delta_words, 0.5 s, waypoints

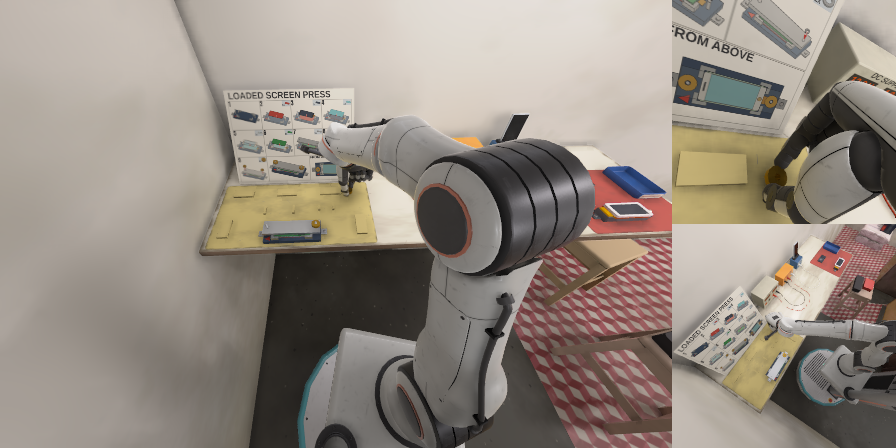R 49 560 624, 0 100 1, 45 0 89, 9, tips 21 43 176, 22 86 178, 9 62 93, -14 58 83, -31 58 75. Base. Camera 588, 0 78 63, 100 0 0

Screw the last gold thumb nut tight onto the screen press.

R left 30 up 70 near 26 ccw 1 close 9t501509498i501492498m500502495r499502497l500501498 B500500500
